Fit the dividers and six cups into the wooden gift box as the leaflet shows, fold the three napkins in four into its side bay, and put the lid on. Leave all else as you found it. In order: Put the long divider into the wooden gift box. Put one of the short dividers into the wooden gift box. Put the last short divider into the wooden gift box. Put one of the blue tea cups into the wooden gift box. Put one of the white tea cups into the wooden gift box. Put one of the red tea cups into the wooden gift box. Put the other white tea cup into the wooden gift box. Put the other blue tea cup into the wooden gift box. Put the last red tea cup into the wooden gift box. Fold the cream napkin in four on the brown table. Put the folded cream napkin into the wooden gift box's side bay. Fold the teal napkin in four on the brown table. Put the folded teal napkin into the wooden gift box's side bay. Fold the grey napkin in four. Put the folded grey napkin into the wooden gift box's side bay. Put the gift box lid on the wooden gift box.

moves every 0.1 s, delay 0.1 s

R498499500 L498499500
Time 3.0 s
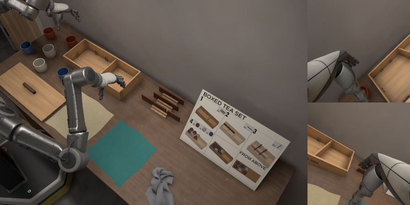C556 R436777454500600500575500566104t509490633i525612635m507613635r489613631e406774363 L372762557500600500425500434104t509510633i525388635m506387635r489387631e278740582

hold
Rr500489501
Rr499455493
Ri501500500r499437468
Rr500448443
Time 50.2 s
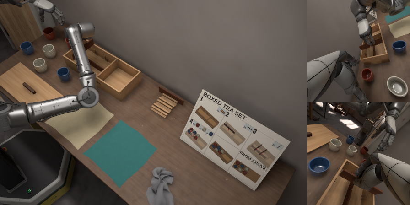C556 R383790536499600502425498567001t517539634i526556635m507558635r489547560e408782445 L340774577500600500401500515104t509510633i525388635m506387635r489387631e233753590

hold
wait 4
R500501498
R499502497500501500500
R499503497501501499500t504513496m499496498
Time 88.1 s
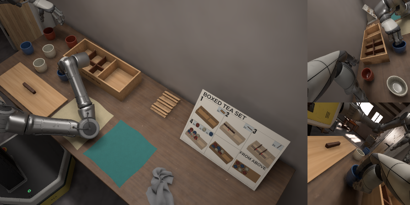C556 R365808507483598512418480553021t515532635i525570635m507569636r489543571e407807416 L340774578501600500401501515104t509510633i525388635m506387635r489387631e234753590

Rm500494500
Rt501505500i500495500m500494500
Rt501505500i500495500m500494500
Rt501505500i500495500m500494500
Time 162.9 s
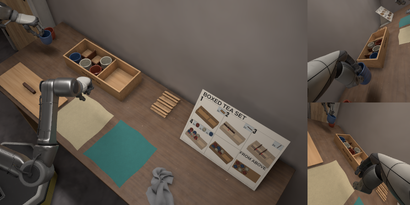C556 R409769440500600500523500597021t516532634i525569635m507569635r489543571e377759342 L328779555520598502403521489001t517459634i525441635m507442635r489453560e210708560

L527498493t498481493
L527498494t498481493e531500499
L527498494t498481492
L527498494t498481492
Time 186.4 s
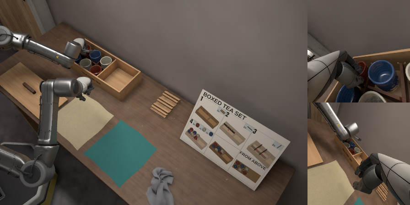C556 R409769440500600500523500597021t516532634i525569635m507569635r489543571e377759343 L385807547498598521509521403005t517461634i526441635m507438635r489454560e300743511

Lt499508500i500490500m500492500r500502505
Lt499508500m500494500r500503507
Lt499504500r500503507
Lr500501506
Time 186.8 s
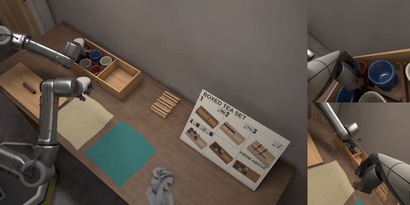C556 R409769440500600500523500597021t516532634i525569635m507569635r489543571e377759343 L386807547498598521509521403019t516467634i526431635m507431635r489456566e300743511

Lt499503501
Lr500499503
hold
Lt499504501
hold
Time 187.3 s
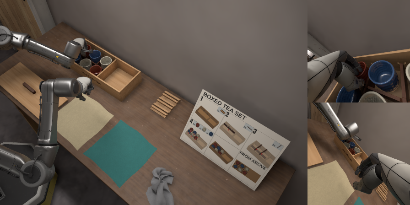C556 R409769440500600500523500597021t516532634i525569635m507569635r489543571e377759343 L385807547498598521509521403020t516467634i526431635m507431635r489456571e300743511

hold
L497496500
L497490500t499505501
L498483500t500502500
L498478500t500498500
L497475500
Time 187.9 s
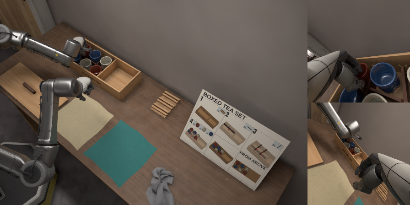C556 R409769440500600500523500597021t516532634i525569635m507569635r489543571e377759343 L386802547498598521509521403023t515471635i526431635m507431635r489456571e299739513

L497474500
L498475500
L498477499e502487495
L498481499
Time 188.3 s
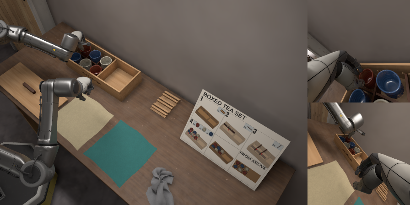C556 R409769440500600500523500597021t516532634i525569635m507569635r489543571e377759343 L385791547498598521509521403021t515468635i526431635m507431635r489456571e299732514

L497487500
L497493501
hold
L498499500
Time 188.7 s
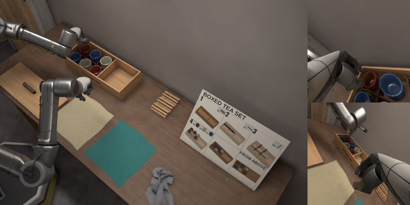C556 R409769440500600500523500597021t516532634i525569635m507569635r489543571e377758342 L385787547498598521509521403021t515468635i526431635m507431635r489456571e298730514

hold
Rt500497500i500502500m500503500 Lt500501499i500499500m500498500
Rt499494500i500506500m500506500 L494500500500502500500t499504499i500496500m500495500
Rt499493500i500507500m500507500 L490500502499503500500t499507499i500493500m500492500
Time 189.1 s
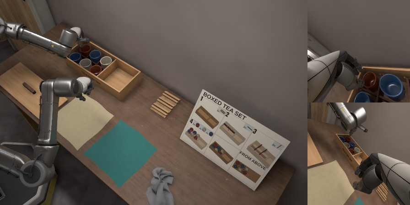C556 R409769440500600500523500597023t515531634i525570635m507570635r489543571e377758342 L385787547498598521508521403022t515469634i526430635m507430635r489456571e298730515

L486499503499505500500t499506500
L482499504499507500500
L480500504498508500500
L479501505498508501500
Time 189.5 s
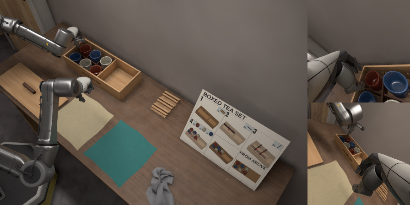C556 R409769440500600500523500597035t514525634i526577635m507576635r489543571e377758342 L378787549500598520498520402036t514475634i526424635m507423635r489456571e289725526

L478501505498508501500
L478500505498509501500
L478500504498509501500
R498499501 L478500505498509501500e478492519
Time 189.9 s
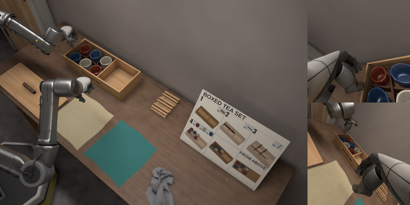C556 R409769440500600500523500597035t514525634i526577635m507576635r489543571e377758342 L371788551501598518487518403036t514476634i526423635m507423635r489456571e279722537

R495500505500501500500 L479500505498509501500
R491501510 L479500505498508501500
R487503516500502499500 L478501505498508501500
R483505522500504499500 L479500505498509501500
